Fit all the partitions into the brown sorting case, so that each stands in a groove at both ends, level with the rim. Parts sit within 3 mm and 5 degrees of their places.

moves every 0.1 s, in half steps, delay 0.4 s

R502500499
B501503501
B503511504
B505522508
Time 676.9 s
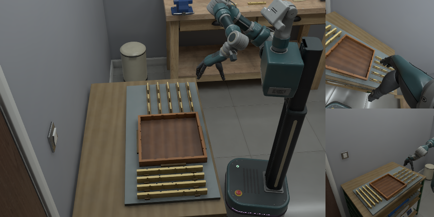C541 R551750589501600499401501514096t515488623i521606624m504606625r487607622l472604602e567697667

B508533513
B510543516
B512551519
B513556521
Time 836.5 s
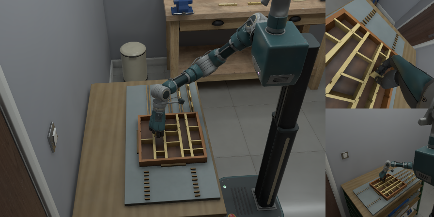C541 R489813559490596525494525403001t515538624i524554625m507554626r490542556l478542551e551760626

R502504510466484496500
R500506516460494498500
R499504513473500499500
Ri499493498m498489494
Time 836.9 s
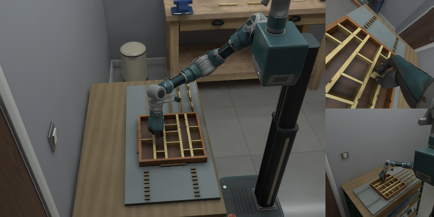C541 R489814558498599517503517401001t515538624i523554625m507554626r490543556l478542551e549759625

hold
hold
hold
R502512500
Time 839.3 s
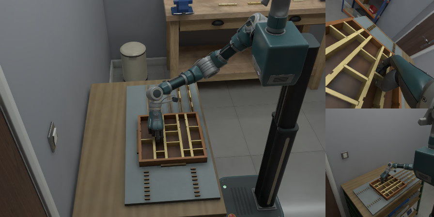C541 R489821560499600495507495400021t515529624i524564625m507565625r490541559l478541553e554762626

Rr500500502
R504486499r500500502l500500502
R504462501500502500500
R510452524500514500500l501500501
R523460560500534500500
R533476593501548498500
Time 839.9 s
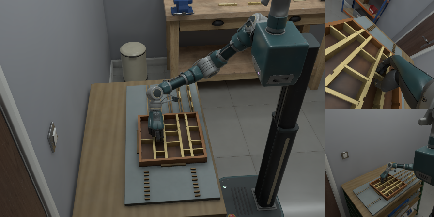C541 R489821560499600495507495400022t515528624i524565625m507566625r490540564l478539558e554762627

R538490604501554498500
R538498604502558500500
R538502604502558500500e598504572
R538500604500558498500
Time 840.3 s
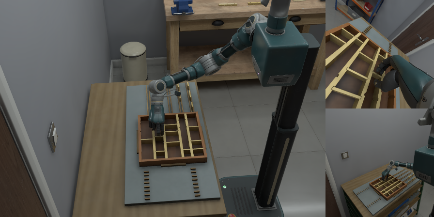C541 R491813566498600495495495400022t515528624i524565625m507566625r490540566l479539559e559763636

R539500606500558498500
R539500606501558498500
R537502606501558498500
R536502604501558498500
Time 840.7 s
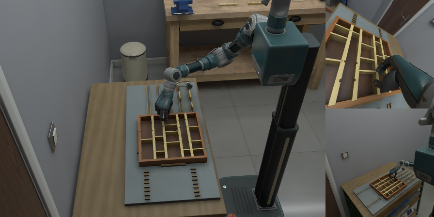C541 R499811590497600498455497411022t515528624i524565625m507566625r490540566l479539559e579765655

R538500604501556498500
R538500604501556498500e581492504
R538504604499556496500e578500491
R532512587499548496500e560504485
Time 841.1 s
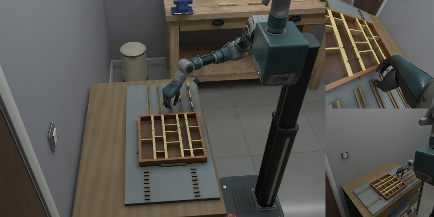C541 R507812613498600499421497439022t515528624i524565625m507566625r490540566l479539559e599762666

R523524558501534498500e539508482
R512526530502518500500
R505516511502508500500
hold
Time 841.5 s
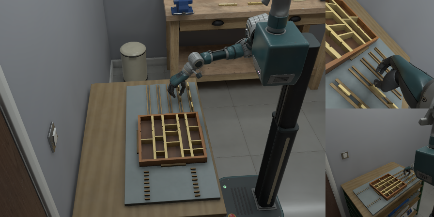C541 R515812636499600499403499476022t515528624i524565625m507566625r490540566l479539559e617760667

hold
hold
hold
hold
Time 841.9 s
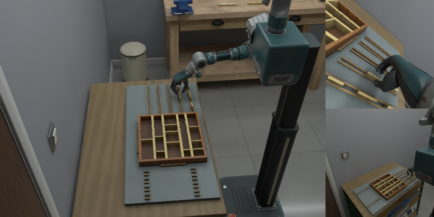C541 R518816645500600500400500493022t515528624i524565625m507566625r490540566l479539559e623761665

R499500496
hold
hold
hold
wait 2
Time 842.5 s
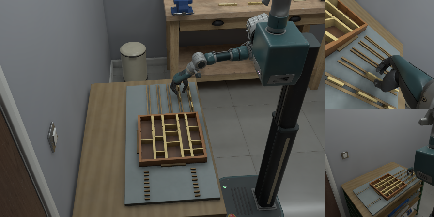C541 R518816645500600500400500493022t515528624i524565625m507566625r490540566l479539559e622761664

hold
R501518496t500505500i500495500m500495500
R501532496
R500528498i500494500
R500516498500498500500t500504500i500494500m500495500
Rt500504500i500494500m500495500
Rt500504500i500494500m500495500
Rt500504500i500494500m500495500
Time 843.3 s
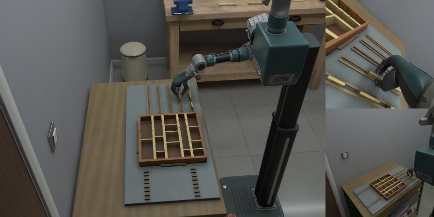C541 R518820644500600500400500493016t515532624i524562626m507562625r490540566l479539559e622762663

Ri500497499m500495500
Rt500499500i499499499m500495500
Rt501508497i499495498m499498498
Rt501515495i498492498m499497497r500500497l500500497
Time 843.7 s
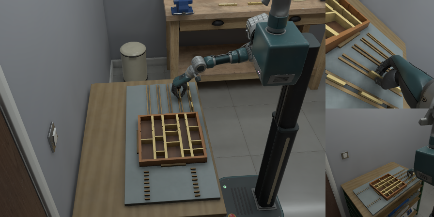C541 R517822644500600500400500492005t515536624i524555626m507557625r490540566l479539559e622763663

Rt502520493i498490497m499495496
R501496498m499493496r500500497
R501476498i497489496r500500497l501500498
R499450494500498500500l501501498
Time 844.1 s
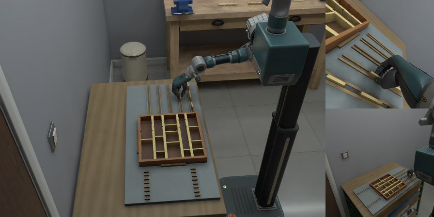C541 R517822644500600500400500492003t515535625i524553626m507553626r490540566l479539559e622763663

R487432474501486498500m500493497r500500497l501501498
R470430448503472495500r500500497l500500498
R453456421504458493500
R443484403506448490500r500501497l500500498
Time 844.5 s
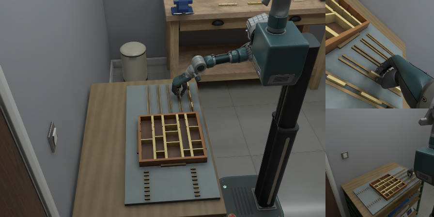C541 R517820644500600500400500493001t515538624i524553626m506554625r490540562l479540556e622762663

R439498398506444490500e384512480
R441498397506444492500
R443498395508444492500r499501499l500501499
R443498395509444494500
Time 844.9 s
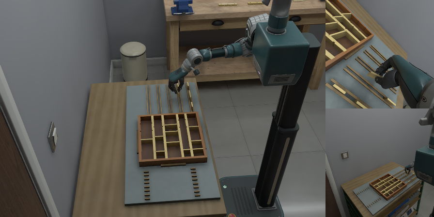C541 R512807634503600502404504474001t514538624i524553626m506554625r490540559l479540554e610759669

R443498395509444496500
R445498396510444498500r500502499l500501499
R446498398510444498500
R446498398512444499500
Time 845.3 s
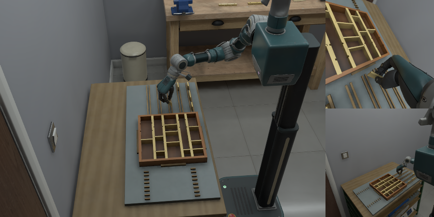C541 R499807613508599510423513437001t514538624i524552626m506554625r490541557l479541552e584762661

R446498398513446501500
R451500403511448501500
R463508425507460502500
R477514450504472501500
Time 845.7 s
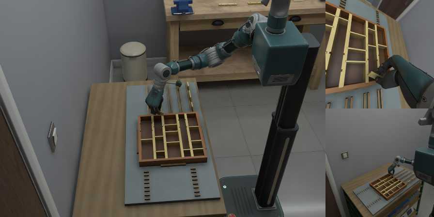C541 R486808591506598521456521412001t514538624i524552626m506554625r490543556l478542551e561760645

R490512478502486501500
hold
hold
hold
